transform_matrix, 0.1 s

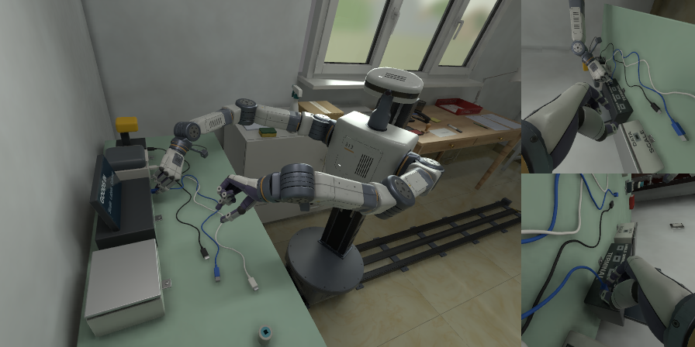R 760 -404 53, 63 -28 -72, 41 91 1, 0, tips 17 37 123, 16 59 125, 6 45 62, -10 43 56, -22 42 51. L 746 -89 172, 64 -30 -70, 42 91 -1, 17, tips 15 -25 124, 15 -69 125, 6 -44 74, -10 -40 66, -22 -39 59. Base. Camera 1059 264 638, -64 -51 -58, -68 73 11
right matrix: -0.658 0.408 0.632 0.760 0.302 0.913 -0.275 -0.404 -0.689 0.009 -0.724 0.053; gripper: 0.000; thumb: 0.017 0.037 0.123; index: 0.016 0.059 0.125; middle: 0.006 0.045 0.062; ring: -0.010 0.043 0.056; little: -0.022 0.042 0.051
left matrix: -0.640 0.422 0.642 0.746 0.294 0.907 -0.303 -0.089 -0.710 -0.005 -0.704 0.172; gripper: 0.017; thumb: 0.015 -0.025 0.124; index: 0.015 -0.069 0.125; middle: 0.006 -0.044 0.074; ring: -0.010 -0.040 0.066; little: -0.022 -0.039 0.059
base: 0.000 0.000 0.000

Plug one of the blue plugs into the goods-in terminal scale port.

right matrix: -0.650 0.417 0.635 0.768 0.306 0.909 -0.283 -0.413 -0.695 0.011 -0.718 0.050; thumb: 0.019 0.069 0.107; index: 0.023 0.026 0.107; ring: -0.010 0.043 0.055
left matrix: -0.642 0.422 0.641 0.749 0.295 0.907 -0.302 -0.090 -0.708 -0.005 -0.706 0.169; ring: -0.010 -0.041 0.066; little: -0.021 -0.039 0.060
